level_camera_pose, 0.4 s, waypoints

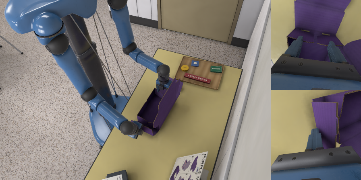R -114 1357 656, 25 91 34, 46 -42 78, 0. L 51 1344 933, 1 100 -1, 86 -1 -51, 73. Base. Camera 2189, -9 81 58, 99 11 0
R472839414525591534546458578000 L513836483501600499586499449073 B500500500

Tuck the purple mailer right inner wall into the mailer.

R475836420546580538542443570000 L513840483500600500586501449075 B500499500
